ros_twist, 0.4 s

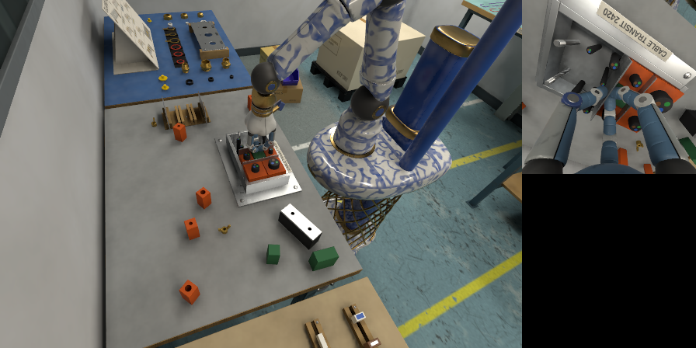R 414 -24 85, 0 -7 -100, 0 100 -7, 3, tips 0 -11 148, 7 5 147, -6 5 147. Base. Camera 653 561 705, -26 -59 -77, -94 33 7

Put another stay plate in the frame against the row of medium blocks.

twist: {linear: {x: 0.000, y: 0.000, z: 0.023}, angular: {x: 0.00, y: 0.00, z: 0.00}}
gripper: {position: 0.011}
thumb: {thumb_x: 0.000, thumb_y: -0.015, thumb_z: 0.001}
index: {index_x: 0.015, index_y: 0.007, index_z: 0.001}
middle: {middle_x: -0.017, middle_y: 0.010, middle_z: 0.001}
cmd_vel: {linear: {x: 0.000, y: 0.000}, angular: {z: 0.000}}
